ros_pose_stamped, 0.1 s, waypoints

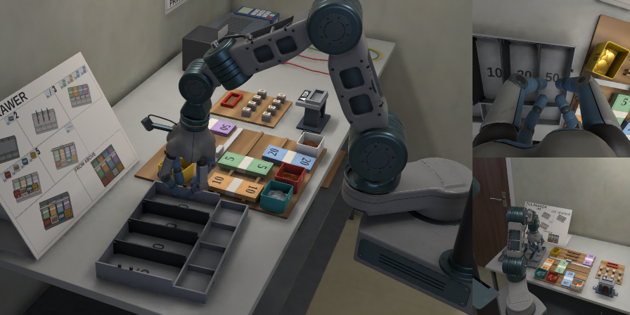R 518 290 80, 13 1 -99, -31 -95 -5, 29, tips 0 -24 157, 24 0 157, 0 24 157, -23 0 157. Camera -261 1213 909, 49 -69 -53, -80 -60 4
pose: {position: {x: 0.5180, y: 0.2902, z: 0.0800}, orientation: {x: -0.985, y: 0.160, z: -0.062, w: 0.014}}
gripper: {position: 0.0286}
thumb: {thumb_x: 0.0000, thumb_y: -0.0238, thumb_z: 0.1573}
index: {index_x: 0.0237, index_y: 0.0000, index_z: 0.1571}
middle: {middle_x: 0.0000, middle_y: 0.0238, middle_z: 0.1573}
ring: {ring_x: -0.0235, ring_y: 0.0000, ring_z: 0.1571}

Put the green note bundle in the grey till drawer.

pose: {position: {x: 0.5137, y: 0.2121, z: 0.0900}, orientation: {x: -0.997, y: 0.061, z: -0.038, w: 0.009}}
gripper: {position: 0.0993}
thumb: {thumb_x: 0.0000, thumb_y: -0.0631, thumb_z: 0.1574}
index: {index_x: 0.0630, index_y: 0.0000, index_z: 0.1572}
middle: {middle_x: 0.0000, middle_y: 0.0628, middle_z: 0.1575}
ring: {ring_x: -0.0629, ring_y: 0.0000, ring_z: 0.1572}
